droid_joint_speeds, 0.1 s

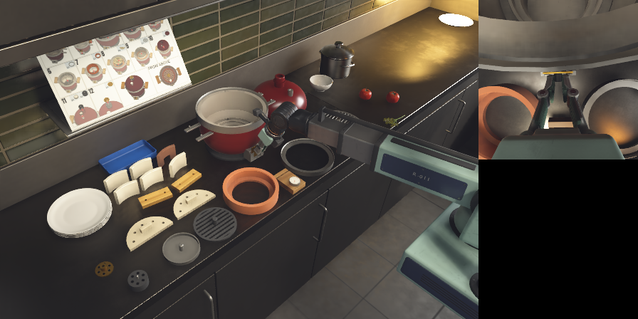R joints -10 87 88 88 -5 -61 12, 778 116 69, 45 0 -89, 0 -100 -1, 13. Torso joints 715. Base. Camera -44 955 1028, 56 -50 -65, -67 -75 0

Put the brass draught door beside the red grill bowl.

[0.00, -0.04, 0.002, 0.002, 0.00, 0.04, 0.00, 1.00, 0.000, 0.000, 0.000, 0.00]
